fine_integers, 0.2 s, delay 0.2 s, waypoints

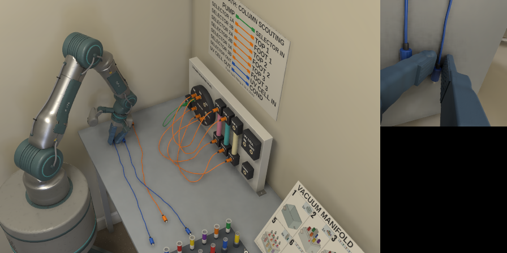R 393 182 11, -32 11 -94, -88 32 34, 13. Base. Camera -201 -1169 1451, 44 58 -69, 79 -61 0
39298,18217,1128,16674,-23828,-4201,1323,0,0,0

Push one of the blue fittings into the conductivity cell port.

39235,18234,899,16525,-23984,-4125,824,24,91,1
